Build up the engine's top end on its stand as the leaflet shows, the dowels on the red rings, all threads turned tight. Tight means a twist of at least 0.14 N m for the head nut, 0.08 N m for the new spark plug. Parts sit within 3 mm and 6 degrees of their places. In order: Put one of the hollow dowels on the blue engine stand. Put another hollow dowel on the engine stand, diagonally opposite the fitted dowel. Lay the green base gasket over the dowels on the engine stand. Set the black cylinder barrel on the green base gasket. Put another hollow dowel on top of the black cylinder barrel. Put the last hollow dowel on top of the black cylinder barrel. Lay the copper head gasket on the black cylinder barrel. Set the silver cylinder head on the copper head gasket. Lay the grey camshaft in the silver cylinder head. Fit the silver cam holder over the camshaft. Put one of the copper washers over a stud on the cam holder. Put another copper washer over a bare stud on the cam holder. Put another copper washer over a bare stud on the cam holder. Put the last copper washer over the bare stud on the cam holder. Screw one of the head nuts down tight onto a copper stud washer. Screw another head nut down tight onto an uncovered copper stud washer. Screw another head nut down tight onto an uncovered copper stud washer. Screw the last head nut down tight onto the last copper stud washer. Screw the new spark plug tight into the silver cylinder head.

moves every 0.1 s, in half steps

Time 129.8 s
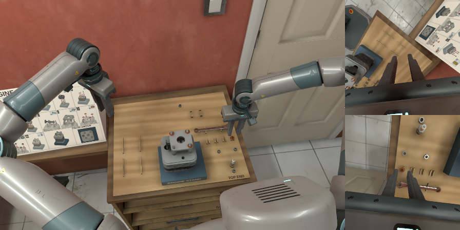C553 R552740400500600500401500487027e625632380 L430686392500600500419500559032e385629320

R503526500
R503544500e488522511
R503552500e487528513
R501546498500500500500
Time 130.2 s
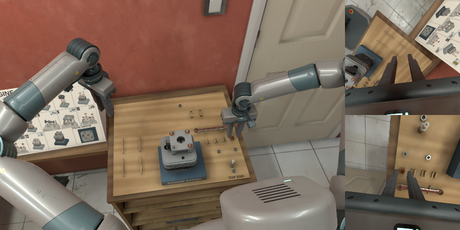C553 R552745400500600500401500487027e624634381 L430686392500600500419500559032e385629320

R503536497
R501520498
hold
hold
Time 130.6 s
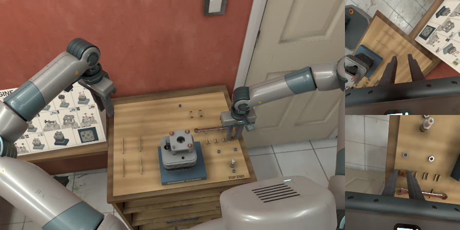C553 R552750400500600500401500487027e623637382 L430686392500600500419500559032e385629320

R501500498500500500485
hold
R501498498
hold
R501494498500500500493
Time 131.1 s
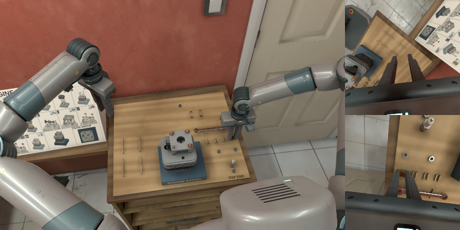C553 R552750400500600500401500487017e623637382 L430686392500600500419500559032e385629320

R498476496500500500504
R494452492
R476422482
R456400471
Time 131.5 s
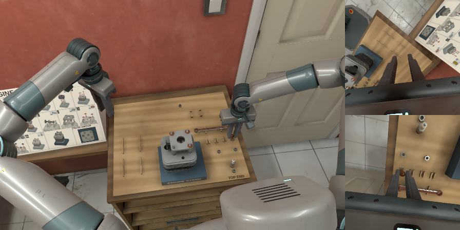C553 R550742399500600500401500488017e623634381 L430686392500600500419500559032e385629320

R441386461
R431380455e453426487
R429378454e449424483
R428378453
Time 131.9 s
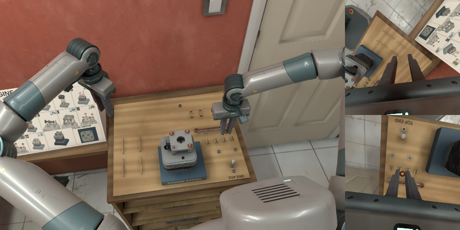C553 R540724392500600500401500488017e617623379 L430686392500600500419500559032e385629320

R428378453
R425380450
R420384449
R413394445
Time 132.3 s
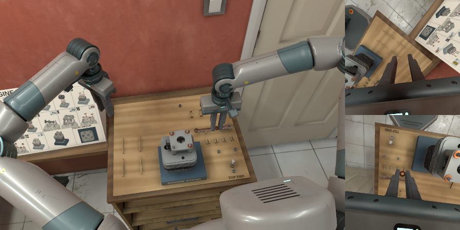C553 R528706385500600500401500488017e609612376 L430686392500600500419500559032e385629320

R404408438
R395424433e402450480
R387444429
R381464424
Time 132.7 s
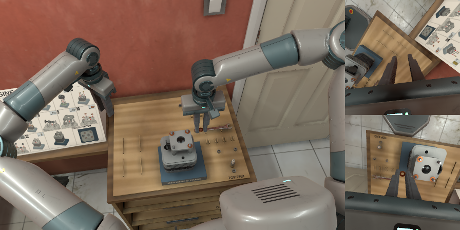C553 R514696377501600500401501487017e595603372 L430686392500600500419500559032e385629321

R377480423
R381492424
R400506435
R426516451
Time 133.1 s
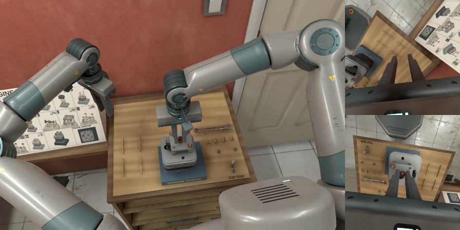C553 R494694364501600500401501487017e576600369 L430686392500600500419500559032e385629321

R458516470
hold
hold
R500500497
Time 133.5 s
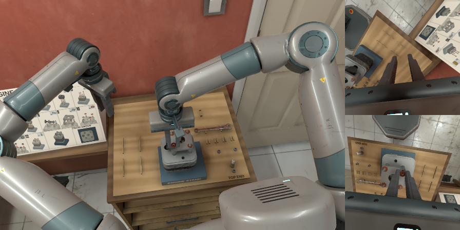C553 R490696362500600500401500488017e570601369 L430686392500600500419500559032e385629321

hold
hold
R501502498
R501506498
R501510498
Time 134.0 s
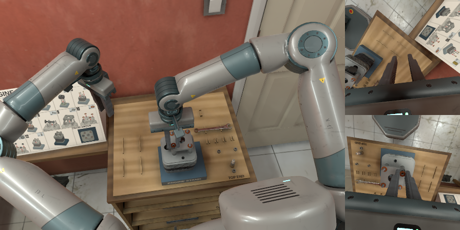C553 R490696362500600500401500487017e570602369 L430686392500600500419500559032e385629321

R501514498502500501500
R503520497
R503524497
R503522497
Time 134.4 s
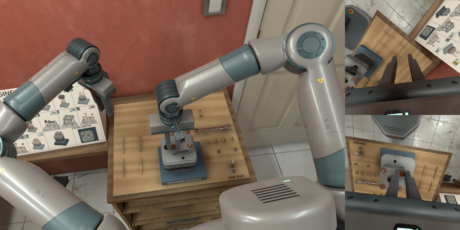C553 R490699362500600500401500488017e570603369 L430686392500600500419500559032e385629321

hold
hold
hold
R501502498500500500510
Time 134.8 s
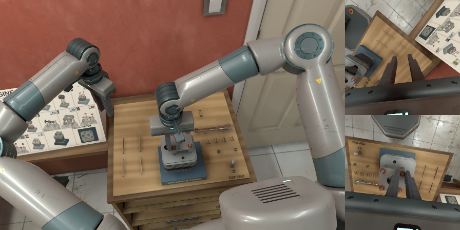C553 R489700362500600500401500488017e569603370 L430686392500600500419500559032e385629321

hold
hold
hold
L515498497500498500494
L535498495500492500500
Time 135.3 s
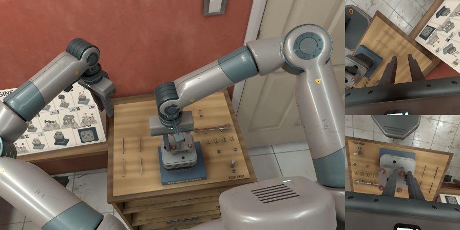C553 R489700362500600500401500488027e569603370 L430686392500600500419500559027e386629321

R507490498 L567498491500486500500
R515472497 L600496490500480500500e536476538
R542458491500504500500 L625496487500476500500e548468548
R579454483500506500500 L642496486500472500500e559462557
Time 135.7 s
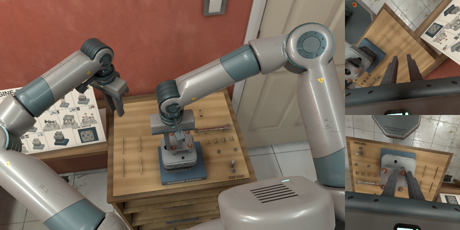C553 R491698362500600500401500488027e571602369 L442686391500600500414500551026e390626325

R613458474500510500500 L649496484500470500500e565466562
R635466469500512500500 L651496485501470498500e572464563
R643470469500512500500 L652498484501470498500e580464564
R646472468500512500500 L651498485501470498500e587464565
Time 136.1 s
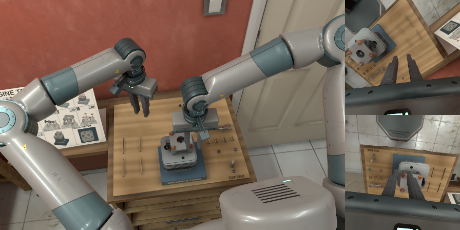C553 R509692358500600501400500493027e589595367 L465686390500600500407499537026e400620335

R646472468500512500500 L649502484500470500500e594464565
R648472467498512499500 L649504484500470500500e600468565
R649472468498512499500 L648514485500470500500e604474563
R649472468498512499500e652496450 L646526484500470497500e606482563
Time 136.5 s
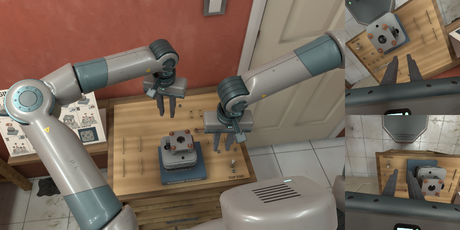C553 R531688354499600501400499500027e611592361 L488687388499600500402499522026e415614345

R648474467498512499500e655504442 L642542486500470497500
R645474467498512499500 L635558485500472497500
R628484471498510499500 L627574486501474498500
R600502477500508497500 L617586488501476498500
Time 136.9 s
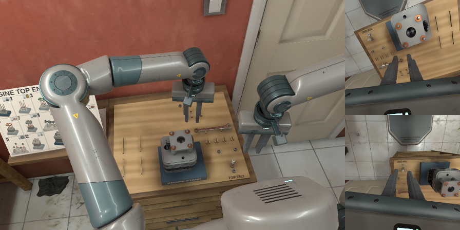C553 R553684349499600500400499506027e635593352 L509695386500600500400500507026e432613354

R565514484500506497500 L608596489501478498500
R533514491 L600606490500480500500
R512508495 L593612489501480498500
L586618488501482498500e594556547
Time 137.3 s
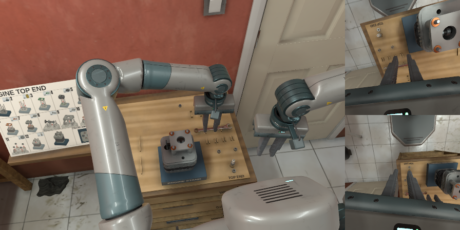C553 R562686348500600500400500509027e643596349 L525710385499600500400499495026e447619363

L571624489501486498500e582562542
L555630491501490498500
L536624494501492498500
L519608495
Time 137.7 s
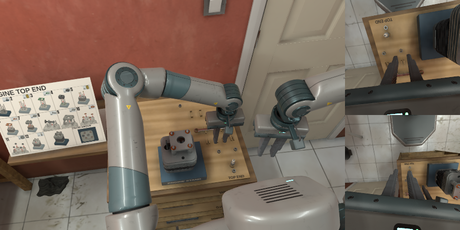C553 R562686348500600500400500509027e643596349 L535730384499600500401499488026e459629369

L508578496
L503546497
L500520497
hold
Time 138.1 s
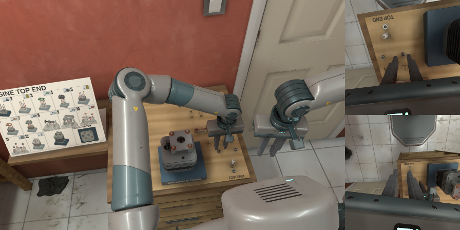C553 R562686348500600500400500509027e643596349 L536740384500600500401500487026e462635371

hold
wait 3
R497498497 L497498497
R495498496 L494498498
hold
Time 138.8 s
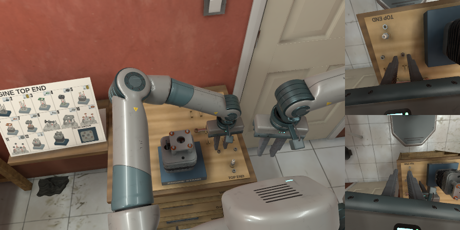C553 R562686348500600500400500509027e643596349 L536740384500600500401500487026e461635371

hold
hold
hold
L498514499
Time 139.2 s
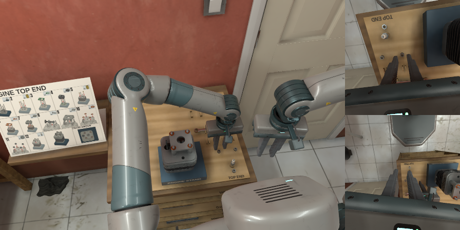C553 R562686348500600500400500509027e643595350 L536740384500600500401500487026e461635371

L498528499500502500500
L498546499
L500554500
L498548499
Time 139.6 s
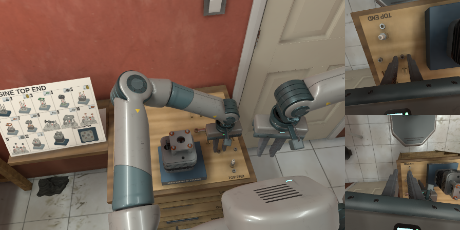C553 R562686348500600500400500509027e643595350 L536747384500600500401500488026e462639372

L500538497
L498520499500500500500
R497498497 L500510497
hold
